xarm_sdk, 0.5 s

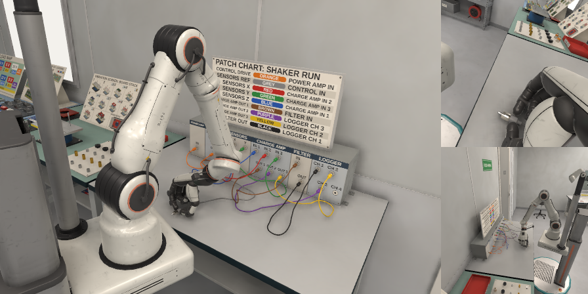R 304 203 -2, -28 -1 -96, -16 99 4, 6, tips 25 47 154, 25 87 157, 9 61 105, -14 57 94, -30 56 85. Base. Camera -153 -669 705, 53 74 -41, 82 -58 3
arm.set_servo_cartesian([304.0, 202.6, -2.2, 177.6, -16.1, -169.9])
arm.set_gripper_position(36)
arm.move_thumb(24.9, 47.1, 154.1)
arm.move_index(24.9, 87.2, 156.9)
arm.move_middle(9.3, 61.2, 104.7)
arm.move_ring(-14.1, 56.8, 93.6)
arm.move_little(-30.4, 55.6, 84.8)
base.move(0.0, 0.0, 0.0)

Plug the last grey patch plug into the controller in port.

arm.set_servo_cartesian([303.5, 203.3, -3.1, 177.5, -16.0, -169.9])
arm.set_gripper_position(0)
arm.move_thumb(25.8, 60.7, 148.8)
arm.move_index(27.1, 72.7, 150.6)
arm.move_middle(9.3, 61.3, 99.7)
arm.move_ring(-14.1, 56.8, 89.6)
arm.move_little(-29.4, 55.6, 80.8)
base.move(0.0, 0.1, 0.0)
